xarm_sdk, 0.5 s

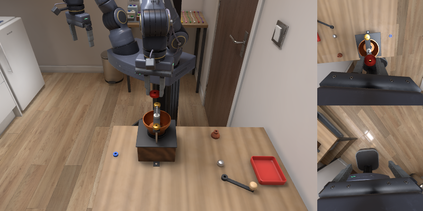R 367 -87 1129, 0 0 -100, 0 -100 0, 110. L 451 395 1094, 0 0 -100, 44 -90 0, 34. Base. Camera 924 778 1500, -63 -49 -61, -61 79 0
right.set_servo_cartesian([367.1, -87.4, 1128.7, -179.9, 0.1, 0.0])
right.set_gripper_position(850)
left.set_servo_cartesian([451.0, 395.4, 1094.3, 179.8, 0.0, 26.2])
left.set_gripper_position(262)
base.move(0.0, 0.0, 0.0)

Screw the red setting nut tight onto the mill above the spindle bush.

right.set_servo_cartesian([367.2, -87.4, 1128.7, -179.9, 0.0, 0.0])
left.set_servo_cartesian([447.7, 401.0, 1095.0, 179.8, 0.1, 31.2])
left.set_gripper_position(190)
